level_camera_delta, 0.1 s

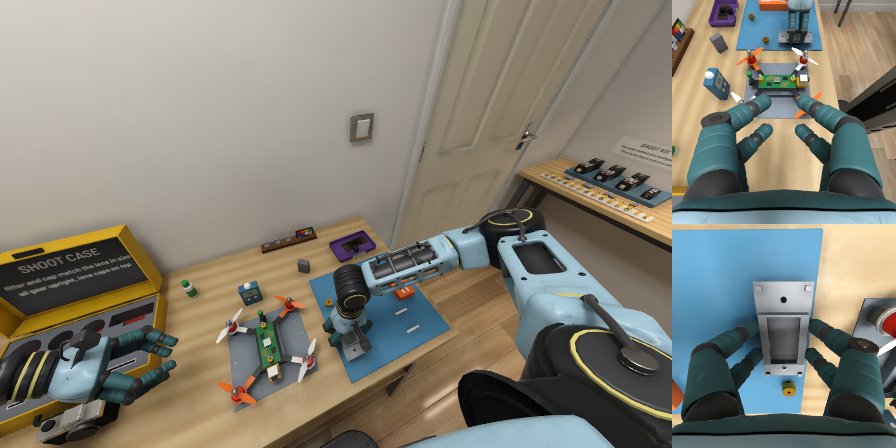R 31 616 254, 0 100 0, -91 0 -41, 48, tips 19 -32 131, 19 32 131, -19 32 131, -19 -32 131. L -319 467 143, 72 62 32, 41 0 -91, 26, tips 19 21 131, 19 -21 131, -19 -21 131, -19 21 131. Base. Camera 1456, 0 67 75, 100 0 0

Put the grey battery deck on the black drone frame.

R500495501500500500484t500506499i500492498m500492498r500508498 L500500500500500500499t500500500i500500500m500499500r500501500 B500500500
